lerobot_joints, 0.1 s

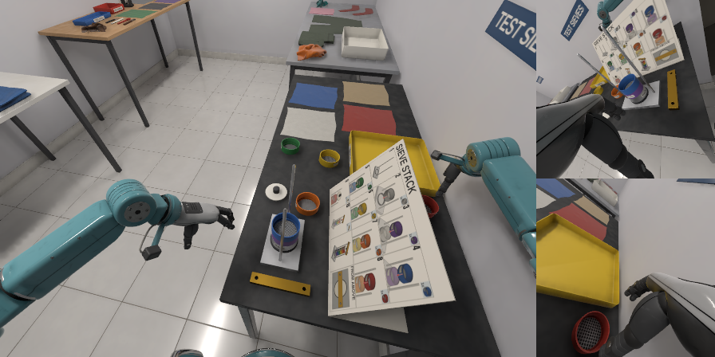R joints 42 40 -20 59 21 -62 40, 576 -537 920, 0 0 -100, 75 -66 0, 91, tips 15 -6 124, 21 100 126, 4 99 125. L joints 26 42 -40 113 56 -64 -16, 404 149 918, 0 0 -100, -51 86 0, 96, tips 15 12 123, 21 -106 124, 4 -106 125. Torso joints 393. Base. Head 0 48. Camera 120 0 1448, 67 0 -74, 0 -100 0
{"right_j1.pos": 42.4, "right_j2.pos": 40.4, "right_j3.pos": -20.0, "right_j4.pos": 58.6, "right_j5.pos": 21.1, "right_j6.pos": -62.5, "right_j7.pos": 39.6, "right_grip.pos": 95, "right_thumb_x.pos": 15.0, "right_thumb_y.pos": -6.0, "right_thumb_z.pos": 124.2, "right_index_x.pos": 20.9, "right_index_y.pos": 100.1, "right_index_z.pos": 125.7, "right_middle_x.pos": 4.3, "right_middle_y.pos": 99.4, "right_middle_z.pos": 125.4, "left_j1.pos": 26.2, "left_j2.pos": 42.3, "left_j3.pos": -39.9, "left_j4.pos": 113.5, "left_j5.pos": 56.3, "left_j6.pos": -64.2, "left_j7.pos": -15.5, "left_grip.pos": 100, "left_thumb_x.pos": 15.2, "left_thumb_y.pos": 12.0, "left_thumb_z.pos": 123.0, "left_index_x.pos": 20.9, "left_index_y.pos": -105.5, "left_index_z.pos": 124.3, "left_middle_x.pos": 4.0, "left_middle_y.pos": -106.3, "left_middle_z.pos": 125.4, "t1.pos": 393.3, "forward.pos": 0.0, "left.pos": 0.0, "turn_left.pos": 0.0, "pan.pos": 0.0, "tilt.pos": 48.1}

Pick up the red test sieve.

{"right_j1.pos": 41.7, "right_j2.pos": 37.5, "right_j3.pos": -20.4, "right_j4.pos": 54.6, "right_j5.pos": 16.3, "right_j6.pos": -60.2, "right_j7.pos": 45.5, "right_grip.pos": 94, "right_thumb_x.pos": 15.2, "right_thumb_y.pos": -6.0, "right_thumb_z.pos": 124.2, "right_index_x.pos": 20.8, "right_index_y.pos": 100.0, "right_index_z.pos": 125.7, "right_middle_x.pos": 4.4, "right_middle_y.pos": 99.4, "right_middle_z.pos": 125.5, "left_j1.pos": 26.2, "left_j2.pos": 42.3, "left_j3.pos": -39.8, "left_j4.pos": 113.4, "left_j5.pos": 56.3, "left_j6.pos": -64.1, "left_j7.pos": -15.6, "left_grip.pos": 100, "left_thumb_x.pos": 15.1, "left_thumb_y.pos": 12.3, "left_thumb_z.pos": 123.4, "left_index_x.pos": 20.8, "left_index_y.pos": -105.2, "left_index_z.pos": 124.8, "left_middle_x.pos": 4.1, "left_middle_y.pos": -105.9, "left_middle_z.pos": 125.4, "t1.pos": 393.3, "forward.pos": 0.0, "left.pos": 0.3, "turn_left.pos": 0.0, "pan.pos": 0.0, "tilt.pos": 48.1}
